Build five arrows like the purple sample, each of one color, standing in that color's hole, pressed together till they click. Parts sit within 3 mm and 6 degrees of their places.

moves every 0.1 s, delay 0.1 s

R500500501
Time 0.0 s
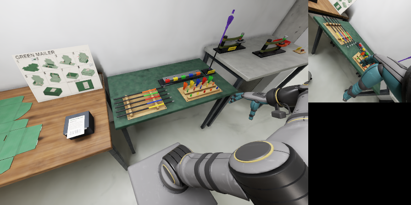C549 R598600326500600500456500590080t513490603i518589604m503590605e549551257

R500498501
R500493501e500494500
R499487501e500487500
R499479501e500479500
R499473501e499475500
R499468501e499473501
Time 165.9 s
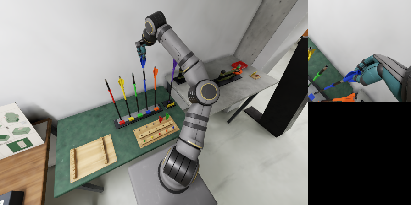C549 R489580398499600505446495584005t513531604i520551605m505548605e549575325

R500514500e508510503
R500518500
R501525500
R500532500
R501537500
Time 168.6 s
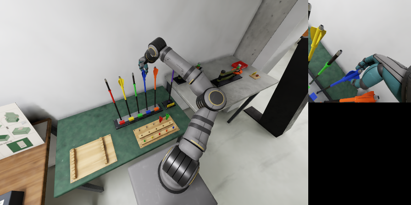C549 R489602398498600506443494582027t512520604i520560605m506560606e560585325

R502479497
R505463491500501499500
R511460477e504484488
R519471460499502500500e522490478
R527492447499502500500e539501470
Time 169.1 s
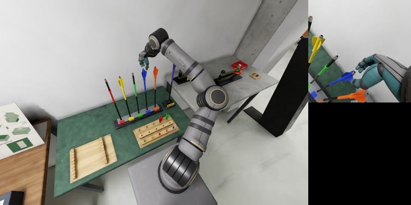C549 R491591394499600506444494582027t512520604i520559605m506560606e559581323

R532510443499503500500e547509464
R531529450
R526546465498502500500
R521560480498502500500
R516568492498502499500e524530483
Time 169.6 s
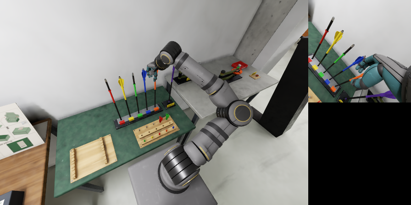C549 R503599375499600505446495584027t512520604i520559605m506560606e576585311

R514571497498502499500e520531486
R512571500498502500500e516529488
R512571500498502500500e514528488
R512571501499502500500e512526488
R512571500499502500500e510527489
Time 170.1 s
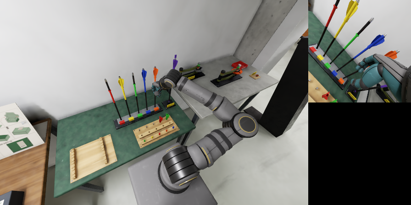C549 R509628374499600503449497586027t512520604i520559605m506560606e584597304

R512571500499502500500e508526490
R511571500499502500500e507526491
R511571500499502499500e505528494
R511571500499502499500
R510571500499503499500
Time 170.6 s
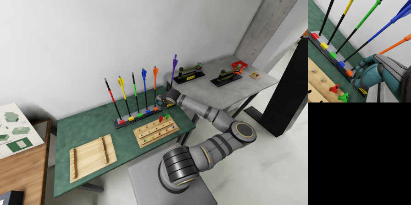C549 R513657374499600501452499587027t512520604i520559605m506560606e588607300

R509572500e499531498
R506572500499502500500e497536499
R503563500
R501546499500501500500
R500527499
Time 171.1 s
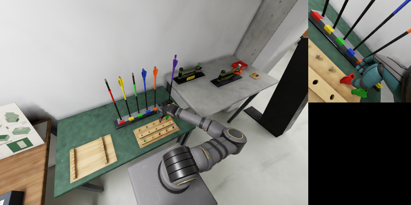C549 R516686374500600500454500589027t512520604i520559605m506560606e587621299

R500512500500501499500
hold
hold
hold
Rt501503500i500498500m499497500
Rt501505500i500496500m499494500
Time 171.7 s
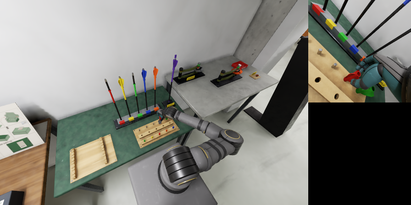C549 R517691373500600500455500589027t512520604i520559605m506560606e586624300

hold
Rt500504500i500496500m500494500
Rt500504500i500496500m500494500
Ri500496500m500494500
Rt500504500i500496500m500494499
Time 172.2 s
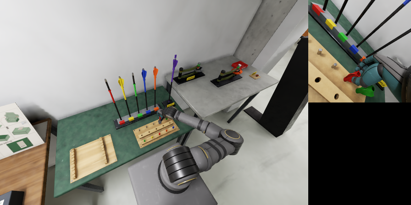C549 R517691373500600500455500589013t513526604i520553605m505551606e586624300

Rt500504500i500496500m500494499
Rt500499500i500496500m500499500
Ri500495500
Rt500505499i500499500m500498499
Rt500511497i500499499m500495498
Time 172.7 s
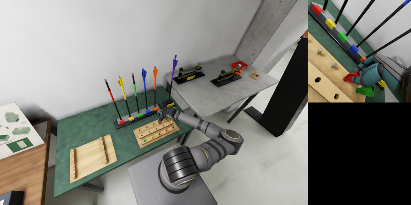C549 R517691374500600500455500589009t513526605i520548606m505547606e586624300

R500499500t501513496i499498498
R500493500t501511497i499496498m500495498
R500485500i499495498m500494497
R500473501
R499463500t500509497
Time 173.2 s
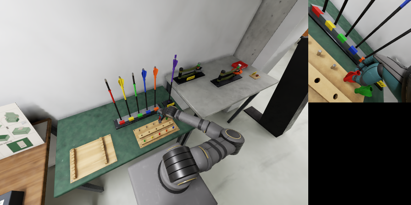C549 R517689373500600500455500589006t514529604i520550605m506547606e587623300

R495451499e504477499
R490443497500501501500e502475501
R480440493e498477507
R471442490e495477514
R463445487t500511497
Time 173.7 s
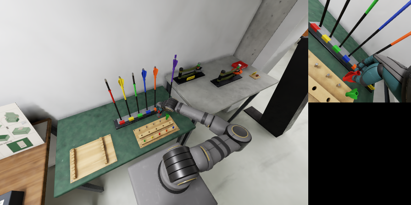C549 R513667372500600500456500590006t514529604i520550605m506546605e588614300

R459447486500501500500t500512496i499494498m499494497
R458447485t500511497
R458447485t500510497i499495499e480476528
R459447484500501500500t500511496i499494498e477476528
R459447485t500512496m499493497e474476528
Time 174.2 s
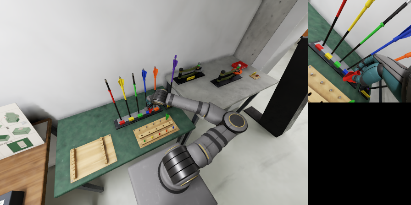C549 R497645366500600500457500590006t514529604i520550605m505546605e582604309

R460446485t500513496i498493498
R461445486t500509498i498495499m500495498
R462445486499501500500t500509497
R463444486i499495498e465468518
R463443486e463469516
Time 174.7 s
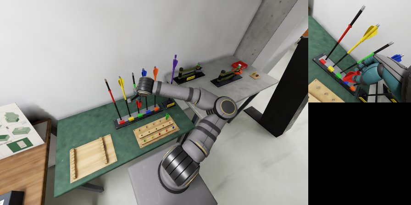C549 R482625361500600500458500591006t513529605i520550606m505546605e571592320

R464443486500501500500e462469512
R465442486e461468508
R466442486e460468504
R466442486500501501500e459469500
R465443487e457469497
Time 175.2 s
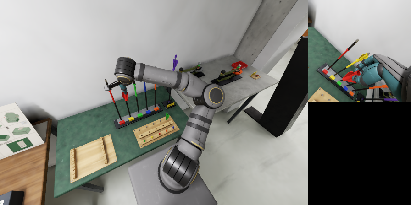C549 R468602355500600500459500591006t513529604i520550605m505546605e555579324

R463444492e453470494
R461447500500501500500e449473493
R460459517e447481495
R461473534t500511496i499494498e446491498
R463489549501501500500t500513496i499493498m499494497e448501502
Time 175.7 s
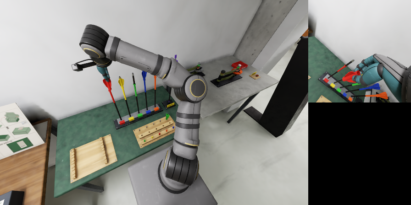C549 R452580352500600499460501592006t513529604i520550605m505546605e535567323

R468500556e451509504
R476505549
R484506536501501501500
R492504521i498493497
hold
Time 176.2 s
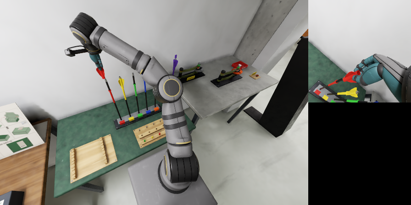C549 R439578371500600499461501592005t513530604i521549605m504546605e516569323

Rt500508497i499495498m501496498
hold
hold
R501502501501494499500
R501504502502487498500
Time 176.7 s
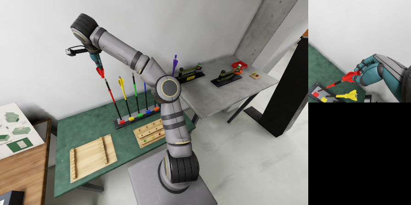C549 R439578373500600500461500592006t513529604i521549605m506546605e515570323

R501506503503481497500
R502507503503481497500
R501508502502486498500
R501510501
R501514500e508507507
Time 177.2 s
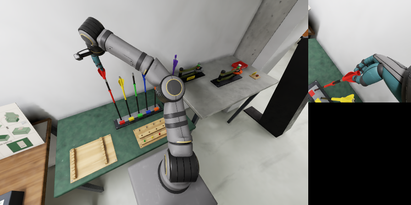C549 R439581374503600504442499582006t513529604i521549605m506546605e519571325

R501518500
R501525500
R501531500
R501537500
R501537500e513513509
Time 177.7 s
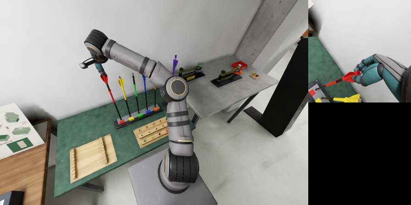C549 R439589374503600504441499581006t513529604i521549605m506546605e523574328

R501532500
R501524500t501509497
R500514500
hold
hold
